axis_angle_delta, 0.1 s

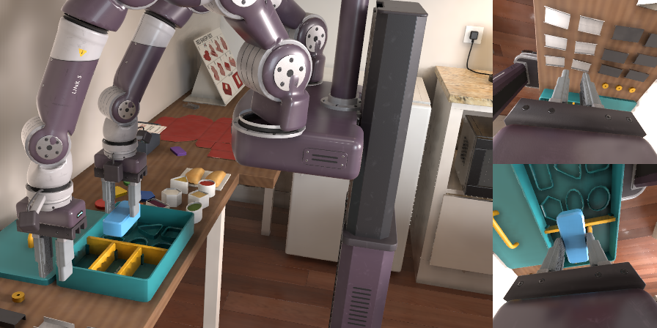R 363 148 129, -1 -2 -100, -100 1 0, 43. L 360 426 146, -1 0 -100, 100 -1 -1, 24. Base. Camera -76 1163 669, 16 -92 -37, -98 -20 6

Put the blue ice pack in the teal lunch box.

right position: -0.9 5.2 -1.3; rotation: 1.00 -0.06 0.05 0.8; gripper: 3.3
left position: 0.0 0.0 0.0
base: 0.0 0.0 0.0
